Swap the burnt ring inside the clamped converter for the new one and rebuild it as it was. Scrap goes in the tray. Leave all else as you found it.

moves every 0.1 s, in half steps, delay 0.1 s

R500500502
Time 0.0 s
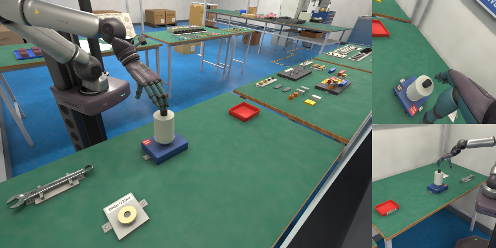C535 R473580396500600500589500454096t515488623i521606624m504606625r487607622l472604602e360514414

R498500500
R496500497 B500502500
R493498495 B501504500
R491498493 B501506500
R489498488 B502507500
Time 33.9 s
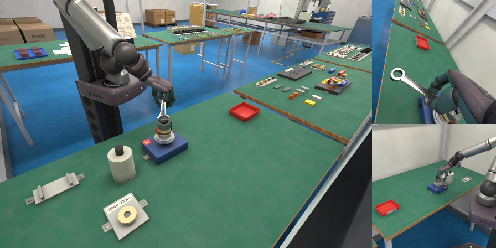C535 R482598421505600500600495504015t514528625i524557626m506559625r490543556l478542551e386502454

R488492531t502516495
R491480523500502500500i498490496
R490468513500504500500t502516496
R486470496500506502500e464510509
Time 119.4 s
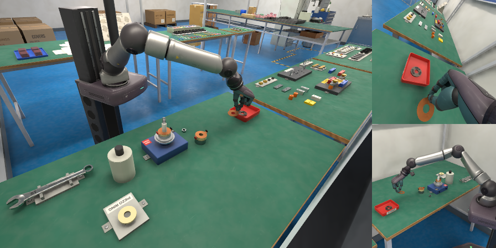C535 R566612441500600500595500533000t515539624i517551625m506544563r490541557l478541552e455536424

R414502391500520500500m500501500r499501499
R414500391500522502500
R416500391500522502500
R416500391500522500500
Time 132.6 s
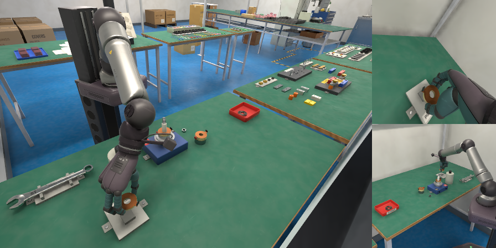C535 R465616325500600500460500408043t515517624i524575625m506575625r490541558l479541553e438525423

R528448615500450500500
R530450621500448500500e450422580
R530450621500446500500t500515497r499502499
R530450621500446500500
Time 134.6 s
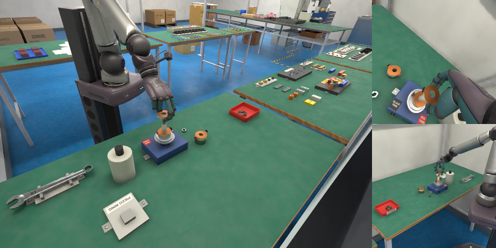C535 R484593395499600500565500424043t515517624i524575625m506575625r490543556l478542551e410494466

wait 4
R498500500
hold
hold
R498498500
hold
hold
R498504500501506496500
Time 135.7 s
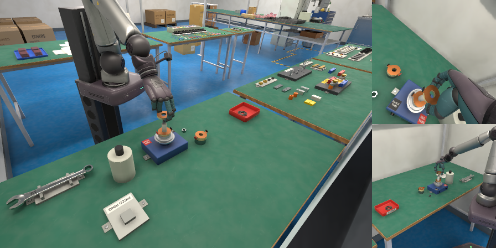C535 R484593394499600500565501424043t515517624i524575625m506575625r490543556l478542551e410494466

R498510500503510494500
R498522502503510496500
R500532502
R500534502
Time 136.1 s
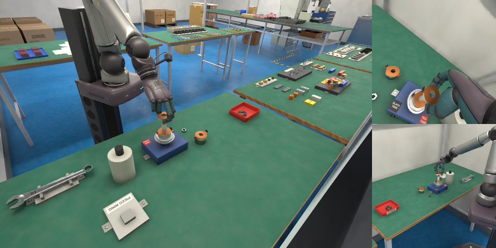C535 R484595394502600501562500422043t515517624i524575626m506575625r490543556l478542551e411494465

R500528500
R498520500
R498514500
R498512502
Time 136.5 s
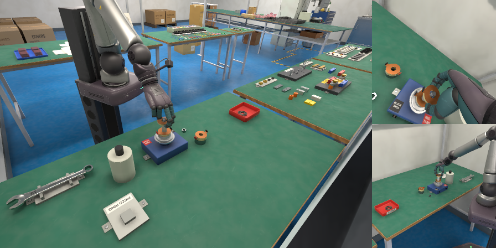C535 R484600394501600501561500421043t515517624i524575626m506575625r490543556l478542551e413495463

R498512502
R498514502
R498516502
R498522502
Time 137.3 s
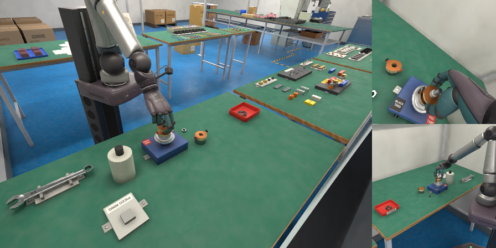C535 R484607395501600501561500421043t515517624i524575626m506575625r490543556l478542551e417496459

R498514500t501514498i499493499
Rt501513498i499494499m500494499
Rt501508499i499496499m500496499
R498500502t500506499i499497499m500497499r500500501
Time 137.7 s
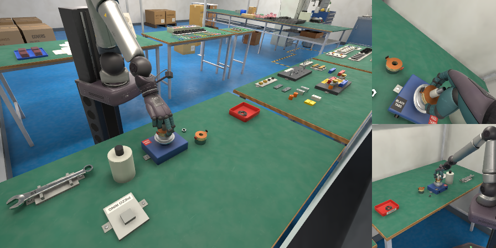C535 R484610394501600501561500421043t515517624i524575626m506575626r490543556l478542551e419497458

Rt500508499i499496499m500496499l500500501
Rt500512498i500494499m500495498
Rt501516497i499492499m500493498
Rt501512498i499494499m500495499
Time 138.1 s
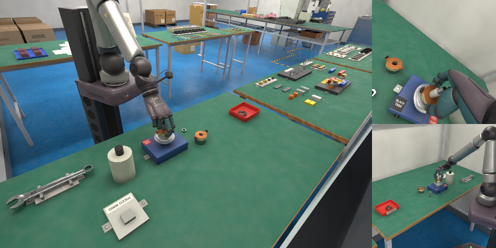C535 R484610394501600501561500421044t515517624i524575625m506575625r490543557l478542551e419497458

Rt500503500i499499500m500498500
Rt500498500i500502500m500501500
Rt500496500i500504500m500503500
Rt500494500i500505500m500506500
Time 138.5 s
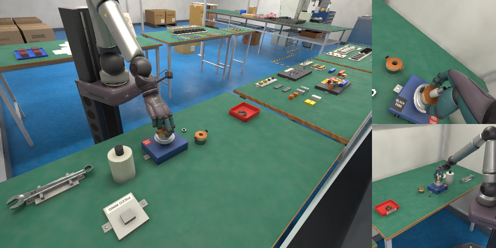C535 R484610394501600501561500421045t515516624i523576625m506576625r490543557l478542552e419497458

Rt500491500i500508500m500510500r500498504l501498503
Rt500494500m500507500r500500504l500499503
Rt500497500r500498506l501498505
Rr500500503l500500503
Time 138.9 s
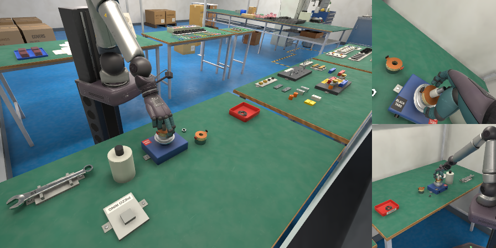C535 R484610394501600501561500421060t515509624i523583625m506584625r490542559l478541553e419497458

Rt500501500l500500503
R498494500r500500502l500500502
R498478500
R502460502
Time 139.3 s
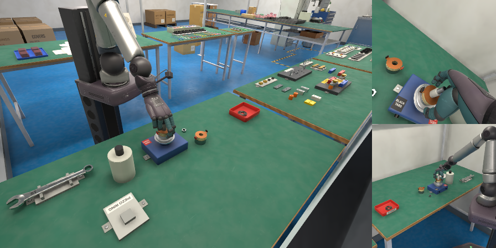C535 R484610394501600501561500421062t515508624i523585625m506585625r490542563l478540558e419497458

R509452505498502500500r500499501l501500501
R521460511500504500500r500499501
R542480516500506500500
R561502523500508500500r500500501
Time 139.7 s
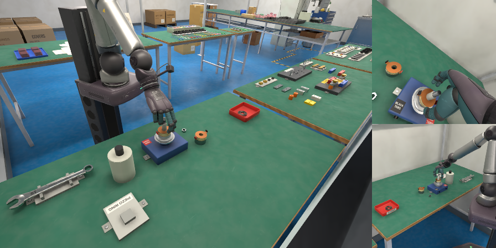C535 R485604395501600501560500420062t515508624i523585625m506585625r490540565l479540559e416495462

R580522531500510502500
R594532537498510502500l500499500e585516498
R603536541498510502500e593522497
R607538541498512500500
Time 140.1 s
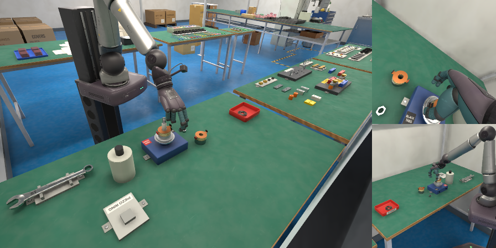C535 R495605399501600501557501418062t515508624i523585625m506585625r490540566l479540559e427496462

R601540540498512500500
R590540537500510500500
R565544527500508500500
R540544516
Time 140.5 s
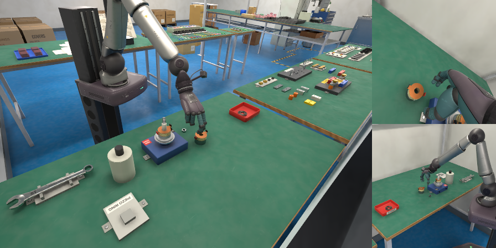C535 R515613406500600500551500414062t515508624i523585625m506585625r490540566l478539559e443501462

R519538509500504500500
R506526503
hold
R498504500
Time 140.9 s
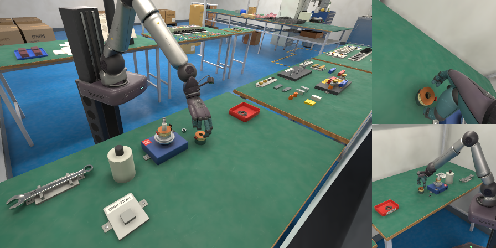C535 R521620408500600500548501412062t515508624i523585625m506585625r490540566l478539559e451505462

hold
hold
R498514500
R498528498500502500500
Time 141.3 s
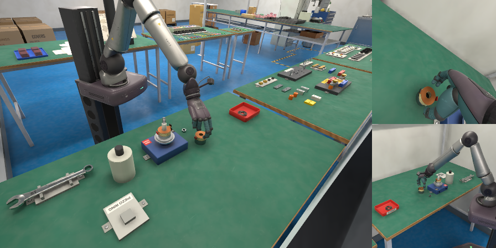C535 R521620408500600500548500412062t515508624i523585625m506585625r490540566l478539559e452505462

R498534498
R498530498
R498522500
R496516499
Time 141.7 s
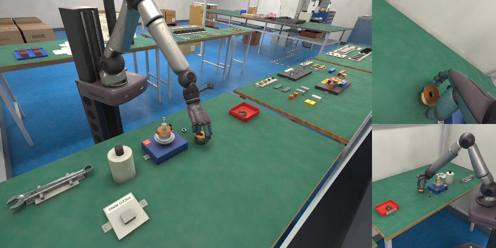C535 R521626408500600500548501412062t515508624i523585625m506585625r490540566l478539559e456507463

hold
R498504500
hold
hold
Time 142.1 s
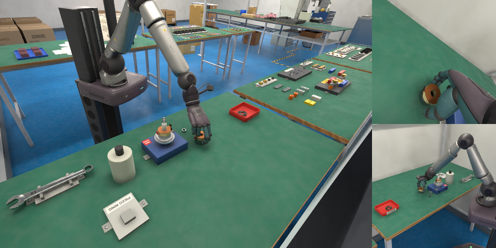C535 R521628408499600500548501412062t515508624i523585625m506585625r490540566l478539559e458508463

hold
Rt500506500i500494500m500494500
Rt500502500i500499500m500499500
Rt500507500i500497500m500497500r500500499l501501499
Rt500504500i500495500m500495500r500499500l501500500
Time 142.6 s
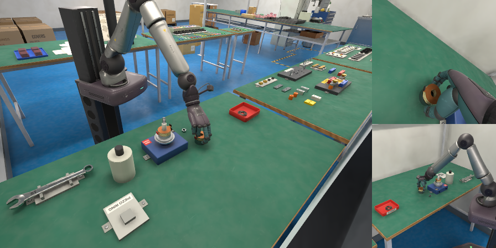C535 R521628408499600500548500412056t515512624i523582625m506583625r490540566l478539559e458508463

Rt500504500i500495500m500495500r500500501
Rt500504500i500495500m500495500r500500501l500500501
Rt500504500i500496500m500496500
Rt500501500i500499500m500499500
R498498502t500507499i500497500m500497499r500500498l500500499
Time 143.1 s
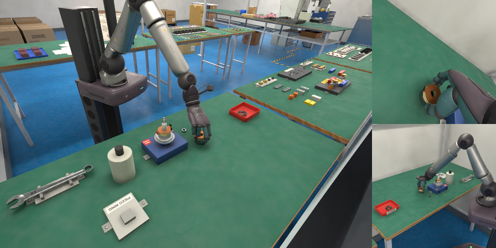C535 R521628408499600500548500412047t515516624i524578625m506577625r490540566l479539560e458508463

Rt501513498i499494499m500495498r500500497l501500497
R498496502t501515497i499492499m500493498
R498486500t501516497i499490498m500492498r500500497l501500497
R498474500r500500497l501500497
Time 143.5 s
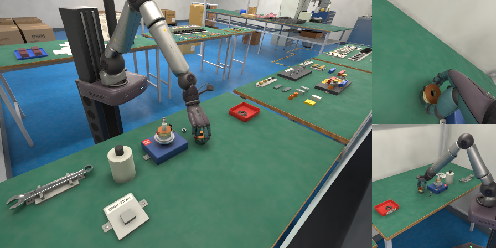C535 R521628408499600500548501412043t515518624i524577625m506576625r490540564l479539557e458508463

R498454500r500500497
R494438499500498500500i499491499r500500497l500500498
R485414494500496500500r500500497l500500498
R471398490500494500500
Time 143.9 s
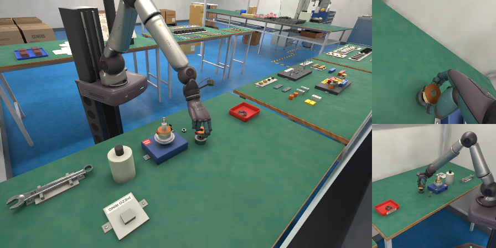C535 R520620408499600500548500412043t515518624i524576625m506575625r490540560l479539554e453505463

R452390483500492500500r500501498l500501498
R433396476500488500500
R413410470500486500500
R402424464500484500500t502515497r499501499l500501499
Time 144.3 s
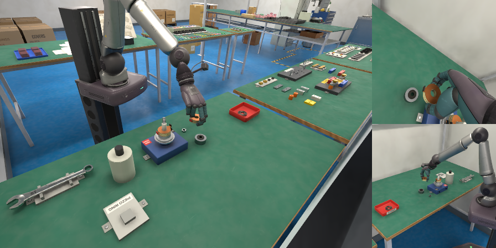C535 R512602405499600500552500415043t515518624i524576625m506575625r490541558l479540552e437498464

R392438461500484500500
R392446461500484500500
R400458466500486500500r500501499l500501499
R415468470500488500500
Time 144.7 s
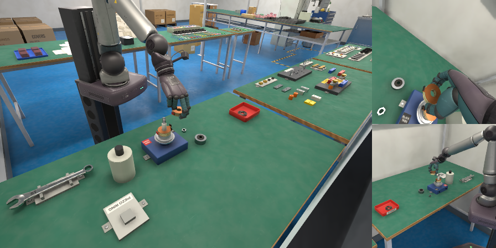C535 R494592398500600500560500420043t515518624i524576625m506575625r490541557l478541551e421494468

R438490479500490500500
R458510484
R477520493
R488520496500498502500
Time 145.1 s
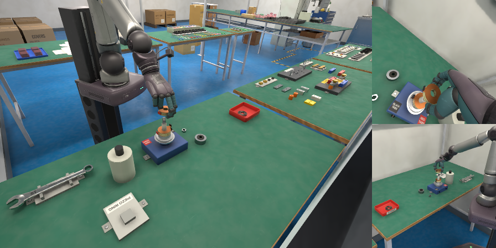C535 R484591395500600500564500423043t515518624i524576625m506575625r490542556l478542551e414493471

R496512499
hold
hold
hold
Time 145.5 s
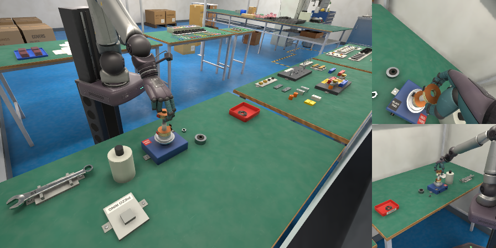C535 R484593394499600500565501424043t515518624i524576625m506575625r490542556l478542551e415493469

hold
R496502499503500494500
R494510499505500493500
R494522499505500493500
R496530501
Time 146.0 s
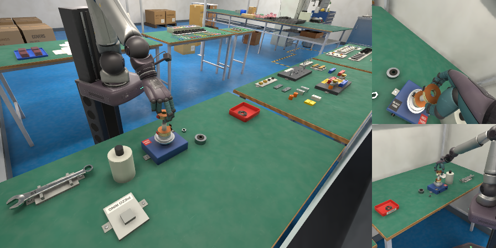C535 R483594394502600502564500424043t515518624i524576625m506575625r490542556l478542551e414493468

R498532502e499506476
R498528502e501506478
R498520500e502504484
R498514500e503504490
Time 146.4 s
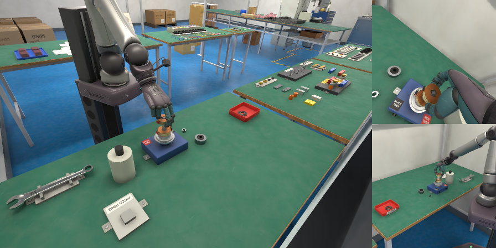C535 R483600394503600503565500424043t515518624i524576625m506575625r490542556l478542551e414494464

R500512502e503502492
R500510502
R498510502
R498510502
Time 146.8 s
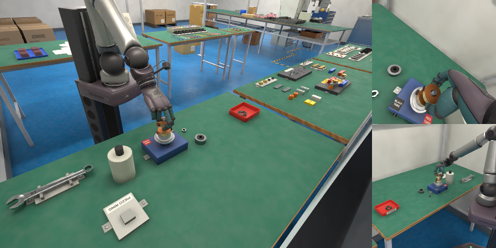C535 R483602394503600503565500424043t515518624i524576625m506575625r490542556l478542551e414495463

R498516502
R498522502
R498526500
R498524500
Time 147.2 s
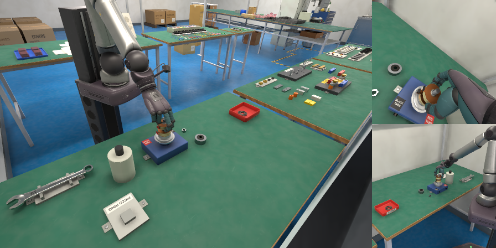C535 R483605394503600503565500424043t516518624i524577625m506575625r490542556l478542551e415496461

R498518500
R498512502
hold
hold
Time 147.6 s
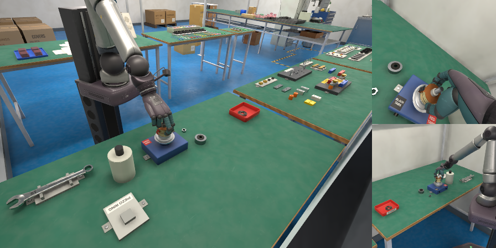C535 R483609394503600503565500424043t516518624i524576625m506575625r490542556l478542551e417496459

hold
Rt500508499i499495499m500497499
Rt500499500i500499500m500499500
Rt500498500i500502500m500502500
Rt500496500i500504500m500504500
Rt500492500i500509500m500509500r500499502l500499501
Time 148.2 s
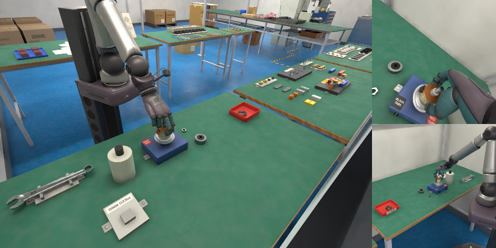C535 R483609394503600503565500424047t516516624i524578626m506577625r490542556l478542551e417496459

Rt500492500m500509500r500497503l501498505
Ri500504500m500505500r500499506l500499504
Rt499498500l501498504
R500488500r500499503l500499504
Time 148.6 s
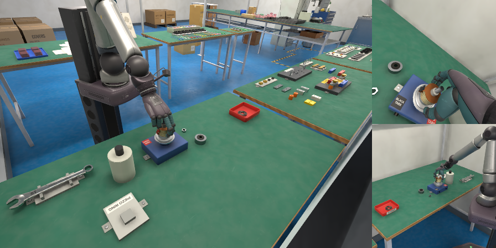C535 R483609394503600503565500424063t516508624i524586626m506585625r490540561l478540555e417496458

R500466500r500500502l501499504
R504448503r500500502
R511442506r500500502
R529456512498500500500r500500502l500500501
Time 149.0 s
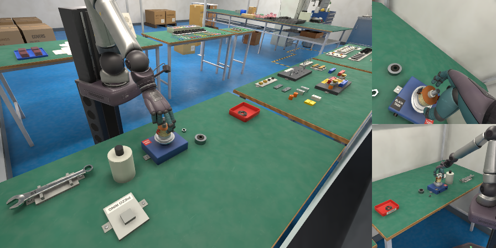C535 R484603394503600503564500424063t515508624i524586626m506585625r490540564l479539559e416496461

R552482521
R576506531498500502500
R598524538
R611534542497500504500
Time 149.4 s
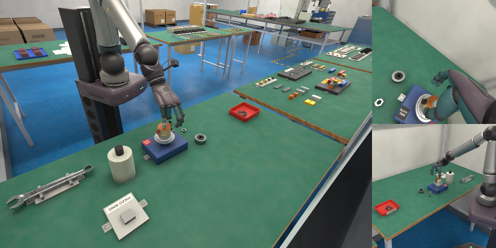C535 R493601398502600502565500424063t515508624i524586626m506585625r490540565l478539559e419495464

R617540545
R613552544
R597570540498500502500
R574580531
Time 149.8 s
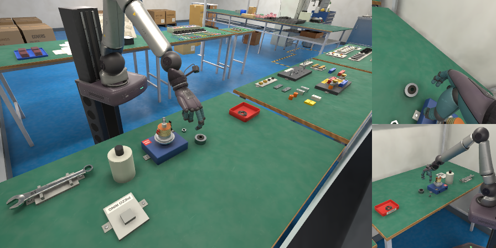C535 R513608405501600501564500424063t515508624i524586626m506585625r490540565l478539560e436498464

R546580519
R523568509
R508548503
R500528502498498500500
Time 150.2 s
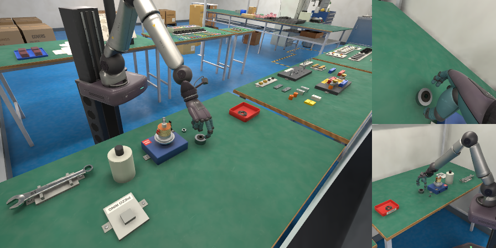C535 R521622408500600500564500424063t515508624i524586626m506585625r490540565l478539560e453505465

hold
hold
R498500500
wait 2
R500512500
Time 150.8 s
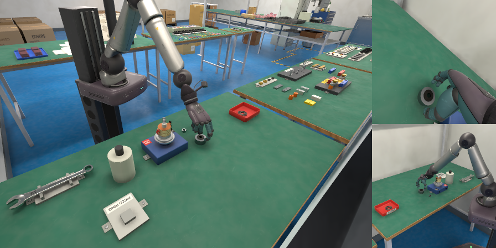C535 R521624408500600500565500424063t515508624i524586626m506585625r490540565l478539560e457507466

R500524500
R500530500
R498526500
R498518500
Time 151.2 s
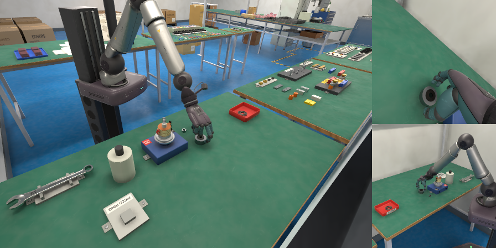C535 R521628408500600500565500424063t515508624i524586626m506585625r490540565l478539560e459508467

R498514500
R498510500
R498504500
hold
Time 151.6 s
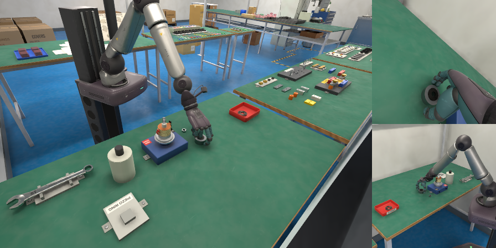C535 R521631408500600500565500424063t515508624i524586626m506585625r490540565l478539560e462510467

hold
Rt500511500i500489500m500489500
Rt500506500i499498500m500498500
Ri500497500m500497500
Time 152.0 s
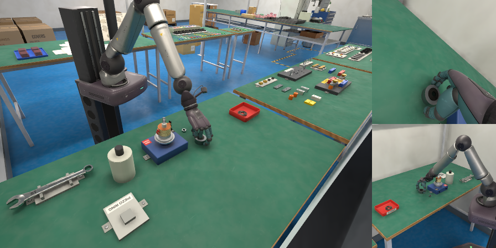C535 R521631408500600500565500424052t515513624i524580626m506580625r490540565l478539560e462510467

Rt500503500i500495500m500495500
Ri500495500m500495500
Rt500504500i500495500m500495500
Rm500499500
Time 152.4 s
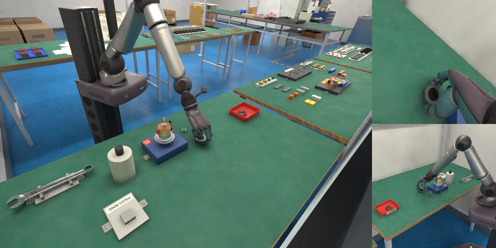C535 R521631408500600500565500424045t515516624i524576626m506576625r490540565l478539559e462510467

Rt501511499i499494499m500496499r500501498l500501498
Rt502519497i499491498m500492498r500500497l501500497
Rt502520496i499490498m500491497r500500497l501501497
R498492500t502521496i499489498m500490498r500500497l501501497
R498480500i499488498r500500497
R498458500r500500497l500500498
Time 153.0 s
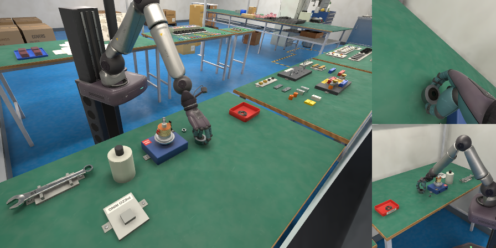C535 R521631408499600500565500424043t515518624i524575625m506575625r490540562l479540556e462510467

R494436499t501518496i499490498r500500497l500500498
R484412496t501516497i499491499m500493498l500500498e416456478
R467392489t501513498i499493499m500494498r500501498l500501498e392450477
R446382480t501511498m500495498r500501498l500501498
